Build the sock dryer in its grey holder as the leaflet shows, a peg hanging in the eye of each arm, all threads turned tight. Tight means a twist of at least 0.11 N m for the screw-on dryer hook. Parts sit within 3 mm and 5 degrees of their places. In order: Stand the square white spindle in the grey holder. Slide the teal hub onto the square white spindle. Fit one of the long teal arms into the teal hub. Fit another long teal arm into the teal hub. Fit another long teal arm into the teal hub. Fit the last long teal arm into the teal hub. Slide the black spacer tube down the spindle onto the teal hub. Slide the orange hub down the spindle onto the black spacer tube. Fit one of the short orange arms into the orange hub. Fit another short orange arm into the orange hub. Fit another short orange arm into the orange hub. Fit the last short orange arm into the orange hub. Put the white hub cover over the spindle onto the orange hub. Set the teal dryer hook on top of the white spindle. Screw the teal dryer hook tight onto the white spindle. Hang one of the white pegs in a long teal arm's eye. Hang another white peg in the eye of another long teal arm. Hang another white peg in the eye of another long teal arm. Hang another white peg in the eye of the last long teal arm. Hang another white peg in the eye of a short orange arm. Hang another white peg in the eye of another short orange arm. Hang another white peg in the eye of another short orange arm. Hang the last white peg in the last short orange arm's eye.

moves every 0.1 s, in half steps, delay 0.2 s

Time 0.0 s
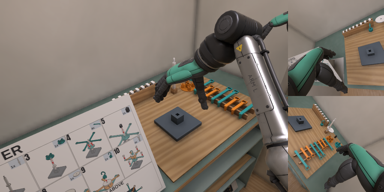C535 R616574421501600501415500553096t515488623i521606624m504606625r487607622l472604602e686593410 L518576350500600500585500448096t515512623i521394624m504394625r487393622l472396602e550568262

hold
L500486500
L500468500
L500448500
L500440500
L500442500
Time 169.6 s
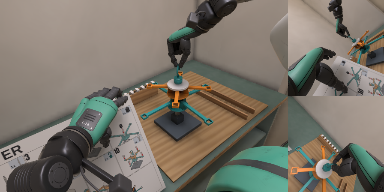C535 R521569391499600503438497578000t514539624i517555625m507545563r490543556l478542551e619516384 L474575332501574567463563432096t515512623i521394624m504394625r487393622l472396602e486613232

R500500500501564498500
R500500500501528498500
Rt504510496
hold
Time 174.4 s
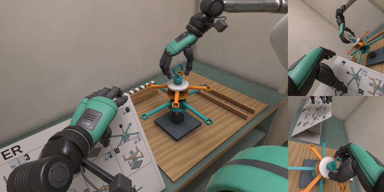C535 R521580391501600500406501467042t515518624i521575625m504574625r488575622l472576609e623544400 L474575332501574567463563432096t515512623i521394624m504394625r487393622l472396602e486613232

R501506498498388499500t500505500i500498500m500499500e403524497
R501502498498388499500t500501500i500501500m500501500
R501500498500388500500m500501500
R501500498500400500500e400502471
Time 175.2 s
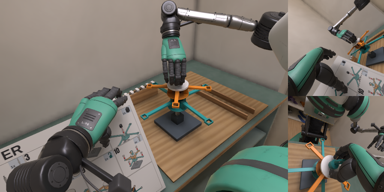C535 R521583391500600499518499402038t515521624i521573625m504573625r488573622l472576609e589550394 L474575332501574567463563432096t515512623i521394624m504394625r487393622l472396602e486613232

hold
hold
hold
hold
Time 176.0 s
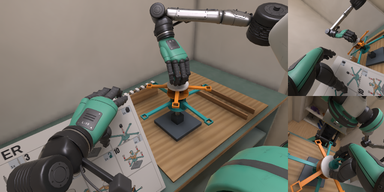C535 R522583391500600500540500408038t515521624i521573625m504573625r488573622l472576609e586544390 L474575332501574567463563432096t515512623i521394624m504394625r487393622l472396602e486613232

Rt500504500i500496500m500495500r500495500l500495500
R501498498500504500500t500503500i500497500m500495500r500495500l500495500
R501498498500504500500t500503500i500497500m500495500r500495500l500495500
R500498500500512500500t500499500i500497500m500495500r500495500l500495500
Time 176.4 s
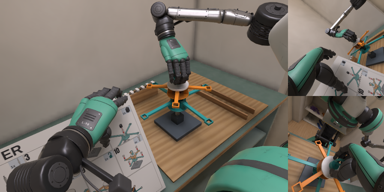C535 R522582391500600500539500408029t515525624i521569625m504567625r488567622l472570609e587544391 L474575332501574567463563432096t515512623i521394624m504394625r487393622l472396602e486613232

R500500500500528500500i500497500m500500499r500495500l500495500
R500500500500564500500i500497500m500501499r500495500l500495500e557494524
R500502500499600502500i500497500r500495500l500495500
R500500500499620502500t500503500i500501500m500499500r500500499l501500500
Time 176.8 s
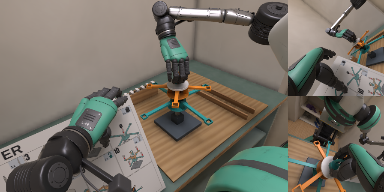C535 R522582391501600500526500403027t515523624i521565625m504565625r488561622l472564609e591544393 L474575332501574567463563432096t515512623i521394624m504394625r487393622l472396602e486613232

R500500500499624502500t501509498i500498499m500497499r500502500
R498498499499624502500t501516496i500495498m500495499
R496496499499624502500t502516496i500493498m500495499
R499496497499620502500i500492498m501493498r500499500l500499500e593454483
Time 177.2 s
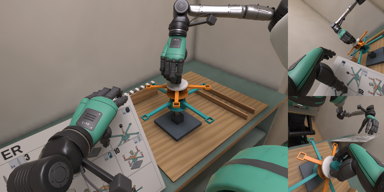C535 R522583391501600501448501414024t515526624i521565625m504566625r488560621l473562609e614542399 L474575333501574567463563432096t515512623i521394624m504394625r487393622l472396602e486613232

R499496497499616504500t501514497
R499496497501612503500i499491498m501492498e545418456
R498496499501606503500i499492498
R498496499502604501500e493398431
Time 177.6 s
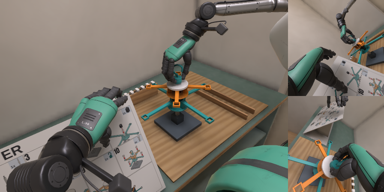C535 R521583391501600499402501480022t515528624i522564625m504565625r488560622l473562609e628531394 L474575332501574567463563432096t515512623i521394624m504394625r487393622l472396602e486613232

R497498501502604501500
R499498502502606501500e454434446
R499498502502612501500e440480483
R499498504502620501500e420510506
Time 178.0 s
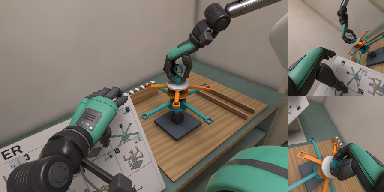C535 R521583391501600499413501549022t515527624i521563625m504565626r488560622l473562609e623513381 L474575332501574567463563432096t515512623i521394624m504394625r487393622l472396602e486613232

R498498506503624499500
R497500503501624498500
R498498499501626498500e389502467
R501498498501626498500
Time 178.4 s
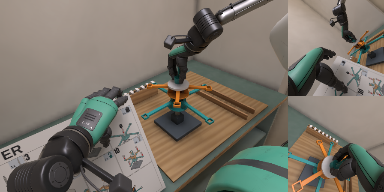C535 R521583392500600499477501597022t515527624i521563625m504565626r488559622l473562609e606513379 L474575333501574567463562431096t515512623i521394624m504394625r487393622l472396602e486613232

R502500501501626498500
R501500503501624498500
R502500501501624498500
R503498499501616498500
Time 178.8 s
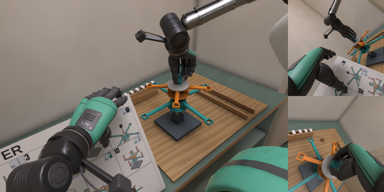C535 R521583392499600499559501581022t515527624i521563625m504565626r488559622l473562609e587518374 L474575332501574567463563432096t515512623i521394624m504394625r487393622l472396602e486613232

R501498498501578498500
hold
hold
R503498499t501510498i500496499m500494498
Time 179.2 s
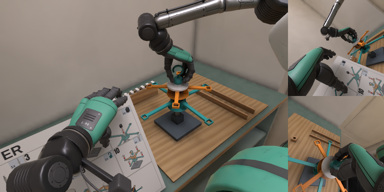C535 R521583392500600500596500528022t515527624i521563625m504565626r488559622l473562609e578525374 L474575333501574567463563431096t515512623i521394624m504394625r487393622l472396602e486613232

hold
Rt501509498
Rt500505499i500498499m500497499
R504496499t500500499i499500500m501500500
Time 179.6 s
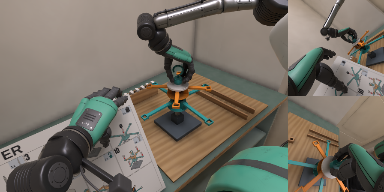C535 R521583392500600500596500528022t515527624i521563625m504565626r488559622l473562609e578525374 L474575332501574567463563432096t515512623i521394624m504394625r487393622l472396602e486613232

R504496499498498499500t500499500i500501500m500501500r500501500l500501500
R502496501498492499500t500499500i500502500m500502500r500502500l500502500
R500498500500462500500t500499500i500502500m500502500r500503500l500503500
R498500499500418500500t500497500i500503500m500503500r500504500l500504500
R498500499500386500500t500494500i500506500m500507499r500511500l500510500
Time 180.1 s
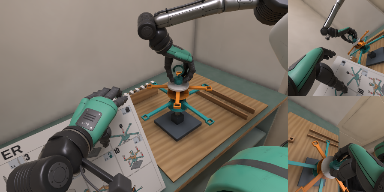C535 R521583392501600499593500537027t515525624i521566625m504567626r488561622l473563609e580524374 L474575332501574567463563432096t515512623i521394624m504394625r487393622l472396602e486613232

R498498499499376502500t500496500i500506500m500505499r500511500l500510500e579462521
R499498497499374502500t500498500l500508500
R499500497499374502500
R499502497500374500500e605506546
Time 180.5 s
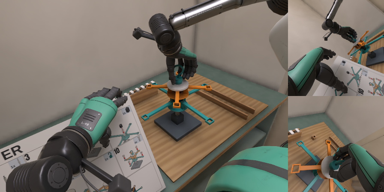C535 R521583392500600499546501589037t515520624i521571625m504573625r488572622l473573609e594517378 L474575332501574567463563432096t515512623i521394624m504394625r487393622l472396602e486613232

R501500498499374502500
R501498496499374502500e611536547
R503498497499374502500
R503498499499380502500
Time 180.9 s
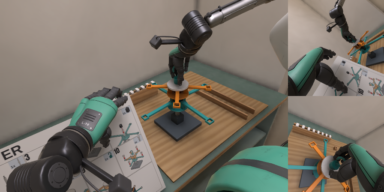C535 R521583391501600499461501592037t515520624i521572625m504573625r488573622l473575609e615521388 L474575332501574567463563432096t515512623i521394624m504394625r487393622l472396602e486613232

R502500501497386503500e564568537
R499500502497390503500
R500500500497394503500e515592538
R500500500497396501500e485614541 Le500502500
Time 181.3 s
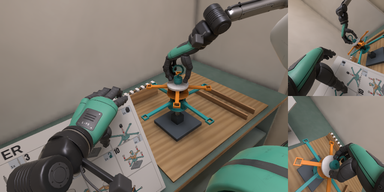C535 R521583391501600500406501534037t515520624i521572625m504573625r488573622l473575609e628533395 L474575332501574567463563432096t515512623i521394624m504394625r487393622l472396602e486613232

R503502503496392499500
R503502503496384499500
R502500501496378501500
R501500498496376501500
